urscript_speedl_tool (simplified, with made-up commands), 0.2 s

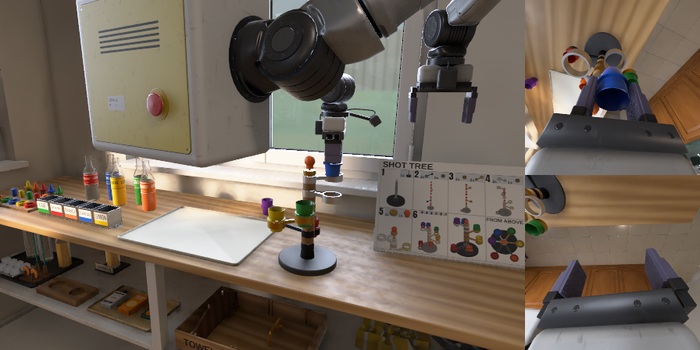R 374 56 754, 0 100 0, 96 0 -28, 94. L 184 169 905, 0 100 0, -27 0 -96, 46. Base. Camera 1294, 0 23 97, 100 0 0

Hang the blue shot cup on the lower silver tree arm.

right: speedl(in_tool([0.000, 0.000, 0.000, 0.00, 0.00, 0.00]), a=5)
right: rq_move(0)
left: speedl(in_tool([0.002, 0.024, 0.126, 0.00, 0.00, 0.00]), a=5)
left: rq_move(136)
set_base([0.000, 0.000, 0.00])
